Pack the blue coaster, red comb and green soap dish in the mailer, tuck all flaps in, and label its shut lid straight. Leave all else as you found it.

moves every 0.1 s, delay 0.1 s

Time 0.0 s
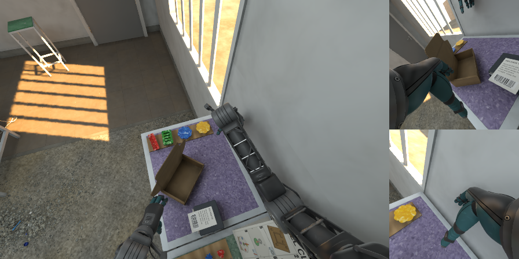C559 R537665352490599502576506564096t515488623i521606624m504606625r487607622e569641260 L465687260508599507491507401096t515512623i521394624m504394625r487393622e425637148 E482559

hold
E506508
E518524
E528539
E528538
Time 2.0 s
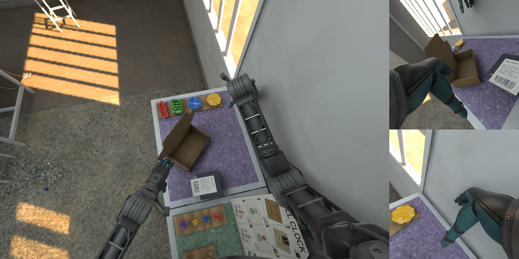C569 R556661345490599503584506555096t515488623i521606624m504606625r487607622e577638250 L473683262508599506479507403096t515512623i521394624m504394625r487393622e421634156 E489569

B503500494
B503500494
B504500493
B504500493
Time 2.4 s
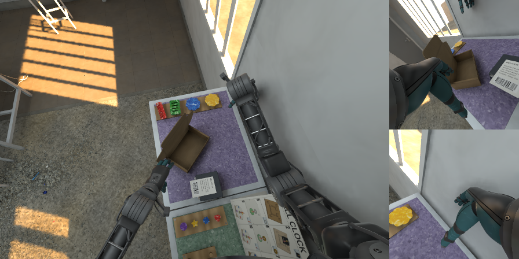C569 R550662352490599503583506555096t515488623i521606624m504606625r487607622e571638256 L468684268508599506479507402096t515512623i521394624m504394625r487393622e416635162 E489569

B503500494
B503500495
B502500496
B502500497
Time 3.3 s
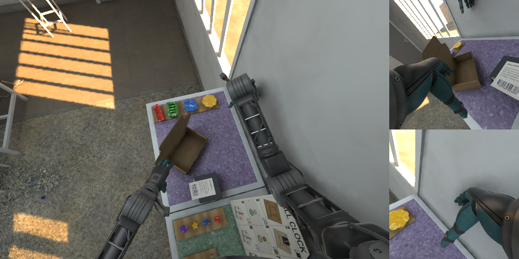C569 R549659350491600503583506555096t515488623i521606624m504605625r488607622e571635254 L467681267508599506479507402096t515512623i521394624m504394625r487393622e415631160 E489569

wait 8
Rm499501500
hold
hold
hold
Rm500500499
hold
hold
hold
Rm500502500
hold
hold
R499499496e505500498 L501499501503504501500
R496498489501500500500e508502494 L501497502507510503500
R491497475502500500500 L501494502513519507500
R484496461504499499500 L500491502520528509500
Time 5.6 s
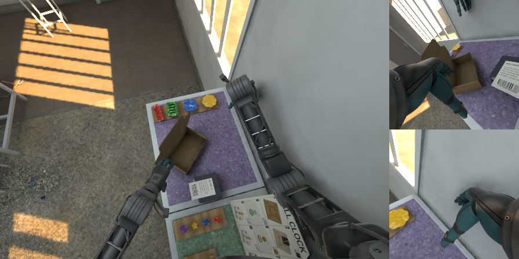C569 R549658348491599504583506555096t515488623i521606624m504607625r488607622e572635253 L467680267507599510473512405096t515512623i521394624m504394625r487393622e412630161 E489569

R480494451505499499500m500499500 L498490498524534511500
R479493446505499499500 L495490492524537511500
R480492445504500499500e506509464 L489489485524537511500
R480492445504500500500e507506465 L481489479524537510500
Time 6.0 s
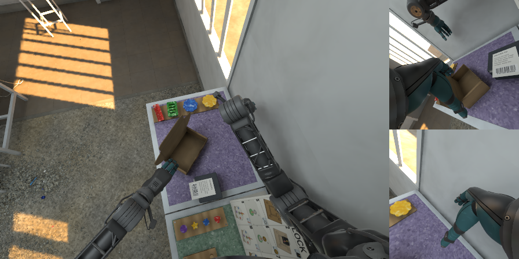C569 R541655326492599512583500556096t515488623i521606624m504606625r488607622e575641235 L467675267504590543426531441096t515512623i521394624m504394625r487393622e384614169 E489569

R480492444504499500500e506504466 L472487472523537509500
R481492444504499499500e505503467 L462483466522536509500
R482491445504500499500e504502470 L453478463520532508500
R483490445503500499500e497501465 L450473462518528506500
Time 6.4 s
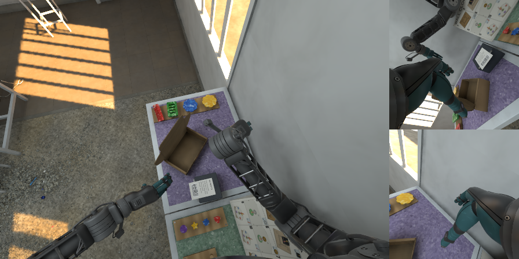C569 R533652305493598518582496556096t515488623i521606624m504606625r488607622e577642224 L457669258518575564405530492096t515512623i521394624m504394625r487393622e368590176 E489569

R484489446502500499500e490500456 L451467465516524504500
R484488445502500500500e487497451 L450461470516519503500e498411532
R487489452502499500500e491495456 L454462476514513502500
R491492462502499500500e495495468 L465469482510508502500
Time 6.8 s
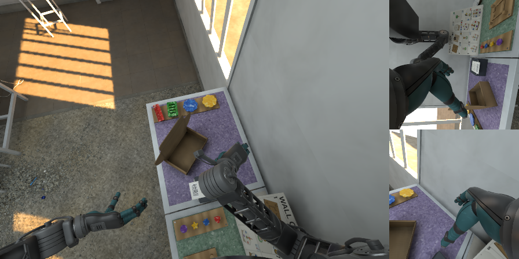C569 R527647282493597522582493556096t515488623i521606624m504606625r488607622e574642207 L437655243538560571408520532096t515512623i521394624m504394625r487393622e362553187 E489569

R495495478e497496481 L479480489506505501500
R498498491 L491491496
hold
R500500500
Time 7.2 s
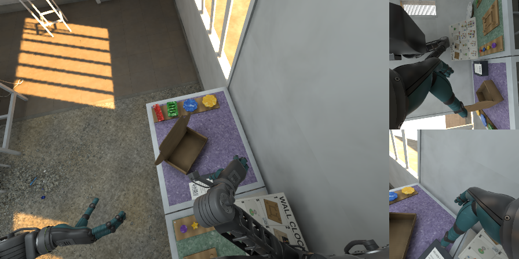C569 R524644271493597524582492557096t515488623i521606624m504606625r488607622e573640197 L427645237543553573410515542096t515512623i521394624m504394625r487393622e365537191 E489569

hold
hold
Lm500501500
Li498500500m500515500r500508501
Li496500500m500547485r500538496
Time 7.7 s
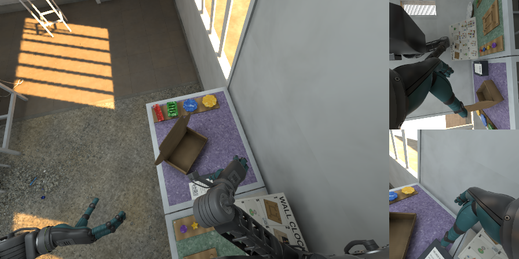C569 R524644271493597524582492557096t515488623i521606624m504606625r488607622e573640197 L427645238543553573410515542096t515512623i521394624m504394625r487393622e365537190 E489569

Li495500500m501554465r502562471
Lm502539454r502551450
Li498500500m502516466r503524456
Lr501504475
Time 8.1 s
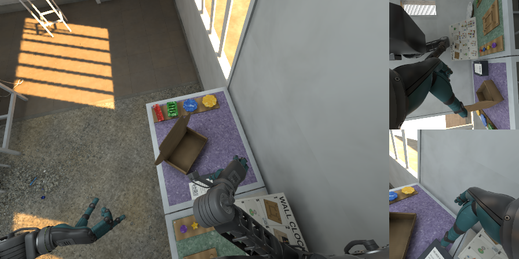C569 R524644271493597524582492557096t515488623i521606624m504606625r488607622e573640197 L427645238543553573410515542072t515512623i516396624m505454584r490459582e365537190 E489569

Lr500500492
Lm500500499r500500496
Rm500499500 Lr500500498
Ri498500500m500485500r500492501
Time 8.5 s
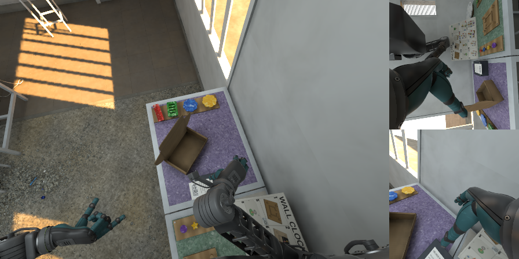C569 R524644271493597524582492557096t515488623i521606624m504606625r488607622e573640197 L427645238543553573410515542072t515512623i515394624m506457575r490460567e365537190 E489569

Ri496500500m500453485r500462496
Ri495500500m501446465r502438471
Rm502461454r502449450
Ri498500500m502484467r503476456
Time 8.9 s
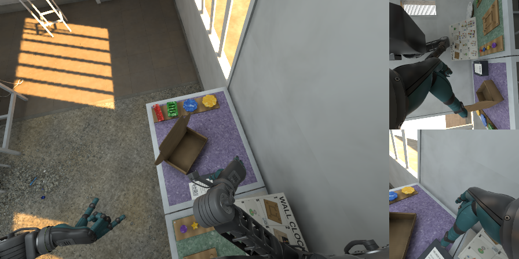C569 R524644271493597524582492557073t515488623i516604624m505548590r489544592e573640197 L427645238543553573410515542072t515512623i515394624m506457575r490460566e365537190 E489569

Rr501496475
Rm500499495
Rm500500498r500501496
B501500498
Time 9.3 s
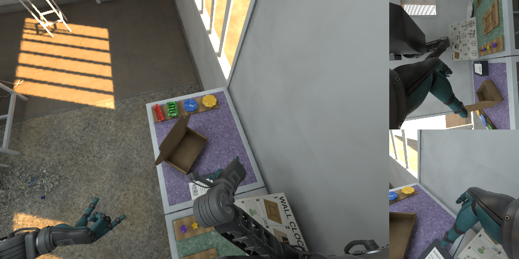C569 R524644271493597524582492557072t515488623i515606624m506544574r490540567e573640197 L427645238543553573410515542072t515512623i515394624m506457575r490460566e365537190 E489569

Rr500500499 B503501494
B507501487
B512500479
B516501472
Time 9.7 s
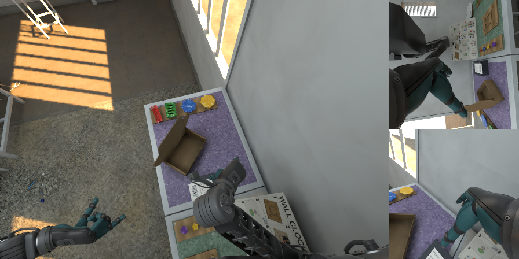C569 R527648273494597524584492554072t515488623i515606624m506544574r490540566e574643197 L429648242545553572412515545072t515512623i515394624m506457575r490460566e366540197 E489569

B520502465
B525503459
B529504452
B533505446
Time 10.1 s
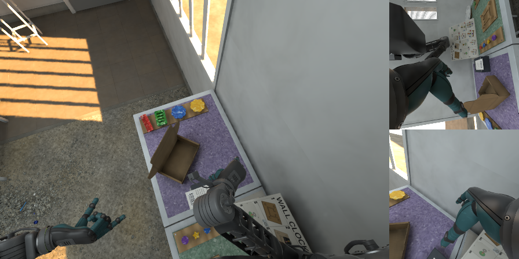C569 R529649275494597524584492553072t515488623i515606624m506544574r490540566e575645198 L431650245546553571412515546072t515512623i515394624m506457575r490460566e367542201 E489569

B537508441
B541511436
B544513431
B547517426
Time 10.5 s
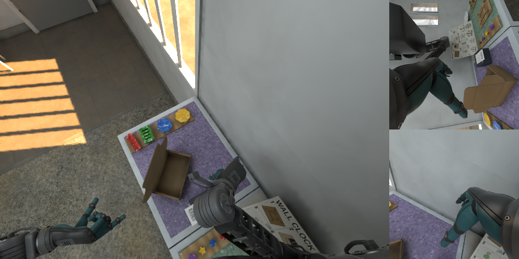C569 R525648275493597524584492554072t515488623i515606624m506544574r490540566e573644199 L427649244545553572412515545072t515512623i515394624m506457575r490460566e365541193 E489569

B550521423
B552525420
B553529418
B553533416
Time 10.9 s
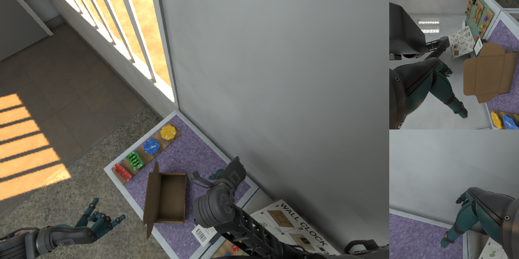C569 R528649276494597524585492552072t515488623i515606624m506544574r490540566e573645199 L429650248547553570413515547072t515512623i515394624m506457575r490460566e365542204 E489569

B551538415
B549542414
B547544413
B544546414
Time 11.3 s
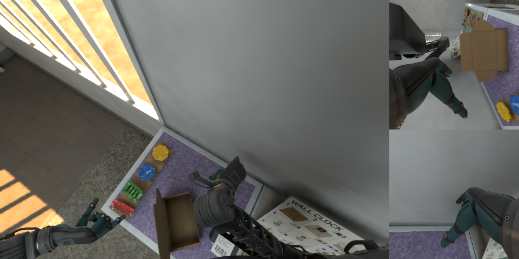C569 R525648274494597524584492554072t515488623i515606624m506544574r490540566e574644198 L426649244546553571412515545072t515512623i515394624m506457575r490460566e366541193 E489569

B540548415
B535549417
B530549420
B526548423
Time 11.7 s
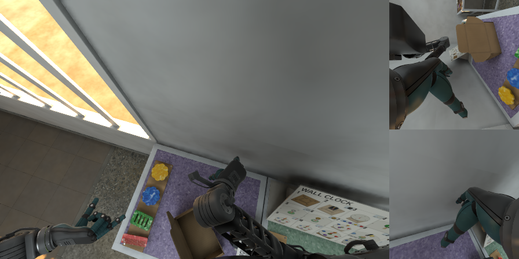C569 R523648272493597524584492554072t515488623i515606624m506544574r490540566e574643197 L426648241545553572412515545072t515512623i515394624m506457575r490460566e365540191 E489569

B522547426
B517544430
B514541435
B511537440
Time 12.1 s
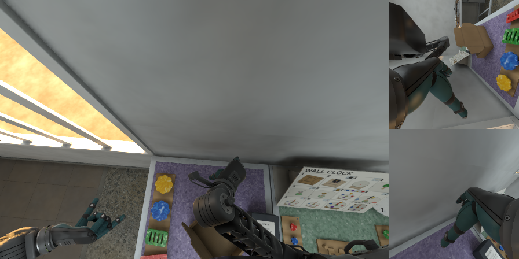C569 R525649272493597524584492554072t515488623i515606624m506544574r490540566e575645198 L427650241545553572412515545072t515512623i515394624m506457575r490460566e366542192 E489569

B508533445
B505529451
B503525458
B502521465
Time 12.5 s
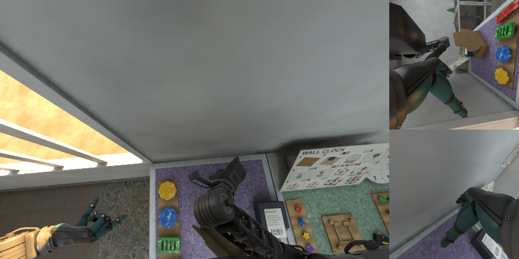C568 R530645278493597524583492555072t515488623i515606624m506544574r490540566e579641204 L432646246544553572411515543072t515512623i515394624m506457575r490460566e371538198 E489569

B502516471
B501512478
B500508485
B500504492
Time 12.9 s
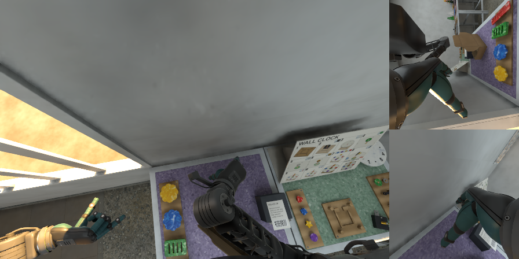C569 R528648272493597524582492557072t515488623i515606624m506544574r490540566e577644198 L431649238543553573411515542072t515512623i515394624m506457575r490460566e369541190 E489569

hold
hold
hold
hold
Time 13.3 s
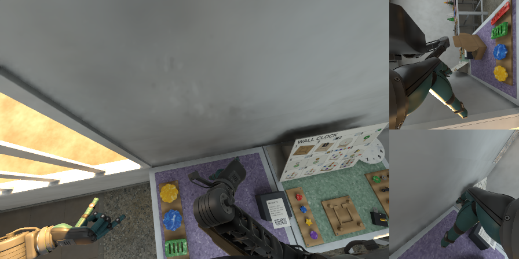C569 R528648272493597524582492557072t515488623i515606624m506544574r490540566e577644198 L431649238543553573410515541072t515512623i515394624m506457575r490460566e369540191 E489569

hold
hold
R500509508501493502500t500506502i500494502
R499520516503485504500t500512502i500489502
R497531519504474505500t500511501i500488501e543488490
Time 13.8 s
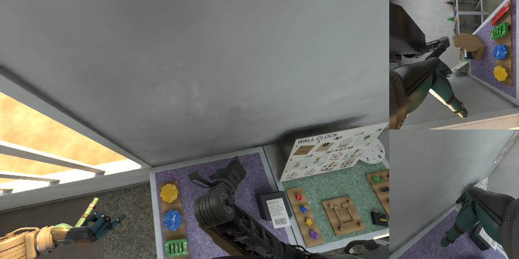C569 R527653274489596524577493563067t515491624i515602625m506544574r490540566e583645198 L430650237542553573410515541072t515512623i515394624m506457575r490460566e369542189 E489569

R492537517504466505500t500511500i500489500e554483495
R486537503504461502500t500509499i500490499
R483534490503460498500t500510500i500489500
R483533476501460495500t500501500i500499500
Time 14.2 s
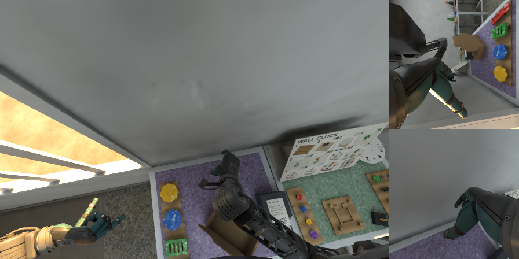C569 R522667278475595520539490592044t515506624i515586625m506544574r490540566e605637200 L430650237542553573410515541072t515512623i515394624m506457575r490460566e369542189 E489569

R485532468500460494500t500509500i500491500m500500499r500500499e545478524
R490532462498460493500t500503500i500496500m500500501r500501500
R495532459496460491500m500500501r500500501
R500532454494460491500t500502500i500497500m500500501r500500501
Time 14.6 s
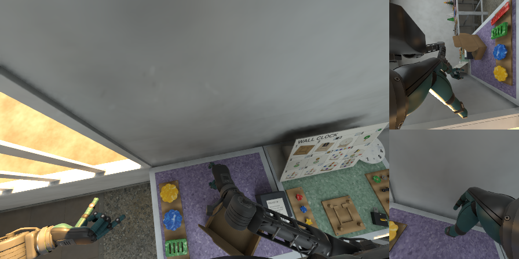C569 R516681264478597505482490598034t515512625i515578626m506543574r490541566e620629210 L431650237542553573410515541072t515512623i515394624m506457575r490460566e369542189 E489569

R505532451492461490500t500513498i501487498m500500497r500500498
R513530449490463489500t500502500i500498500m500500499r500500499
R518527450488466490500i500506500e514485530
R518520458489472491500i499509501r500500501
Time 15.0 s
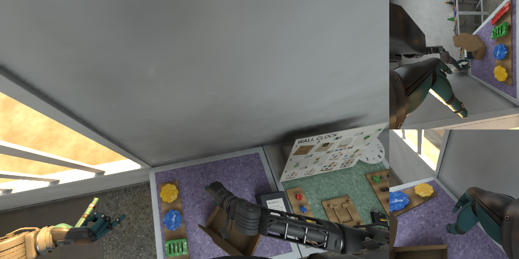C569 R519692245494599489438505578023t515520624i516571625m506543573r490540565e626624218 L430650237542553573410515541072t515512623i515394624m506457575r490460566e369542189 E489569

R515514470491480493500m500500501
R508508483494489496500
R504503494
hold
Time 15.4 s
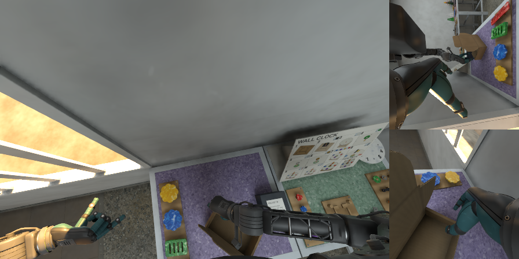C569 R525699232509597477419520555032t515515625i515580626m506543574r490540566e629621225 L430650237542553573410515541072t515512623i515394624m506457575r490460566e369542189 E489569

hold
hold
hold
R499507502t500505500i500497500
R499514504t500509499i501492499m500500498r500500498
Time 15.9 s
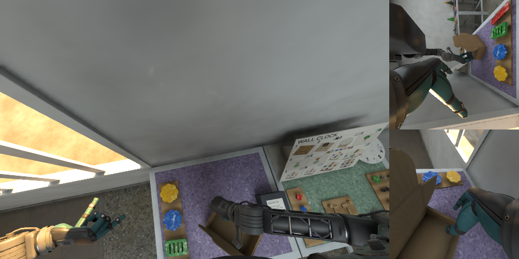C569 R526699232509597477419521554032t515515625i515580626m506543574r490540566e629621225 L430650237542553573410515541072t515512623i515394624m506457575r490460566e369542189 E489569

R498522506t500501500i500498500m500501500r500500501
R499527507m500500501r500500501
R499528504m500500501
R500525501t500498500
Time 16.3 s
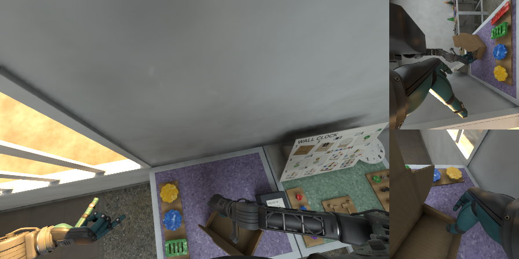C569 R525709234509597477419521554028t515518625i515577626m506544574r490540566e625625225 L430650237542553573410515541072t515512623i515394624m506457575r490460566e369542189 E489569

R500519500
R500513500
R500507500
hold
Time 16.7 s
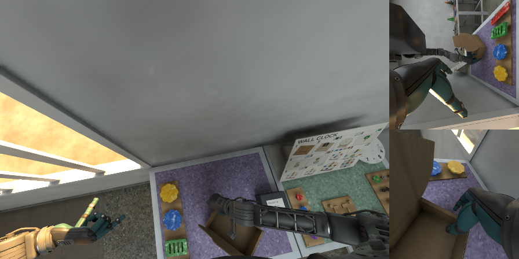C569 R525716234509597477419521554029t515516625i515577626m506544574r490540566e624627224 L430650237542553573410515541072t515512623i515394624m506457575r490460566e369542189 E489569

R500500500
Rt500506500i500494500
hold
Rt500506500i500494500
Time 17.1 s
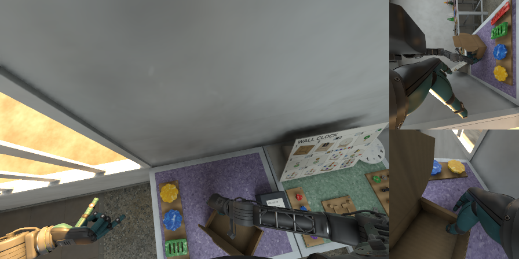C569 R525716234509597477419521554025t515519625i515574626m506544574r490540566e623627224 L430650237542553573410515541072t515512623i515394624m506457575r490460566e369542189 E489569

Rt500505500i500494500
Rt500505500i500494500
Rt500505500i500493500
Rt500505500i500493500
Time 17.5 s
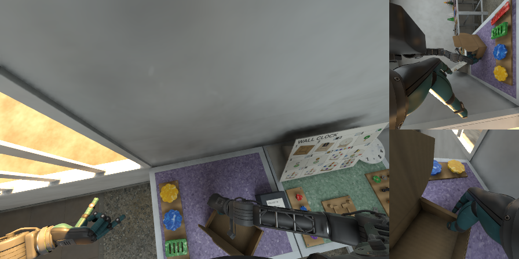C569 R525716234509597477419521554015t515525625i515567626m506544574r490540566e623627224 L430650237542553573410515541072t515512623i515394624m506457575r490460566e369542189 E489569

Rt500505500i501493500
Rt500505500i501493500
Rt500505500i501493500
Rt500506500i501493500
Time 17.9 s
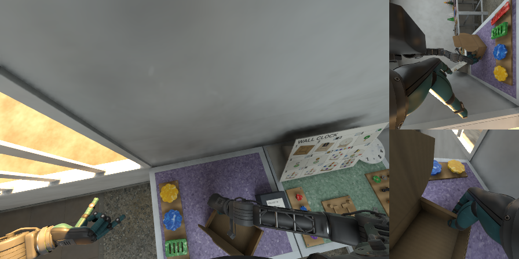C569 R525716234509597477419521554003t515532625i516557626m506544574r490540566e623627224 L430650237542553573410515541072t515512623i515394624m506457575r490460566e369542189 E489569

Rt500504499i501494499
Rt501511496i502488495m500500499r500500499
Rt502521492i504479490m500500497r500500497
Rt503529487i505473485
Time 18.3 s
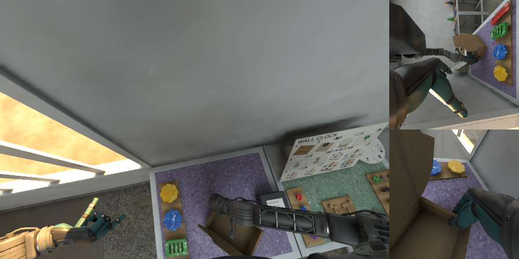C569 R525716234509597477419521554000t515533625i517554626m506544574r490540566e623627224 L430650237542553573410515541072t515512623i515394624m506457575r490460566e369542189 E489569

Rm500500497r500500497
Rt503529488i505474487m500500497r500500497
Rt503528488m500500497r500500497
Rm500500497r500500497
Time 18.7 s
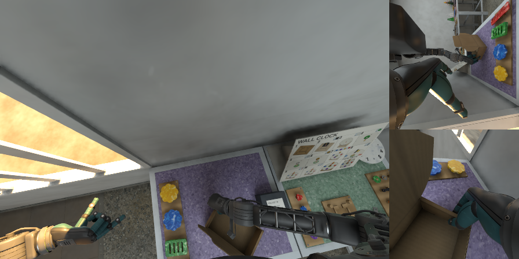C569 R525716234509597477419521554000t515534624i517553625m506544570r490541561e623627224 L430650237542553573410515541072t515512623i515394624m506457575r490460566e369542189 E489569

R501500501500501500500
R503500506500506500500i505473486m500500497r500501497
R505500512500513500500
R509500519500520499500m500500497r500501498
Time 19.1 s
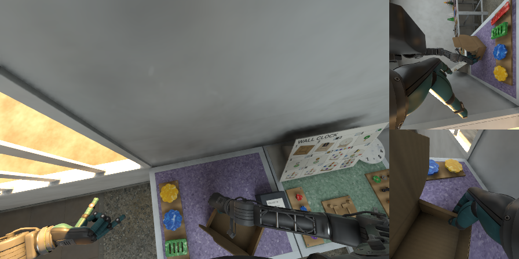C569 R526716237507597476424520562000t514535624i517553626m506544566r490541557e624626222 L430650237542553573410515541072t515512623i515394624m506457575r490460566e369542189 E489569

R512500522500525499500
R514500522500527500500t506528488m500501498r500501499e502498485
R515500520500528500500
R516500519500528499500
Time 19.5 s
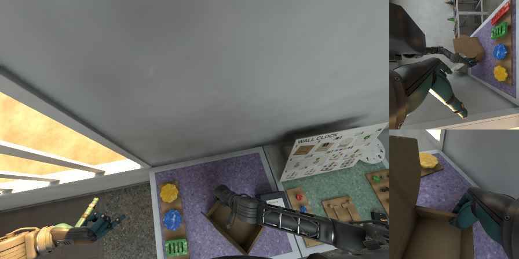C569 R531716245498597475448521583000t513535624i517553625m506545563r490542556e625626218 L430650237542553573410515541072t515512623i515394624m506457575r490460566e369542189 E489569

R516500516500527499500
R516500513501527499500
R517500510501528499500
R516500507500528499500
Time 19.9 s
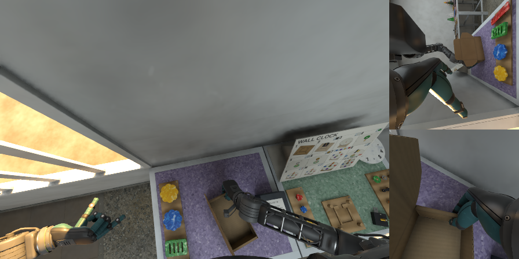C569 R538714252488597478486521597000t513535624i517553625m506545563r490543556e625624209 L431648238543553573410515542072t515512623i515394624m506457575r490460566e369540191 E489569

R516500506500527499500t508528488i505474486r500501500e492501480
R515500504500527499500e491502480
R515500501500528499500e488503477
R513501498500528500500
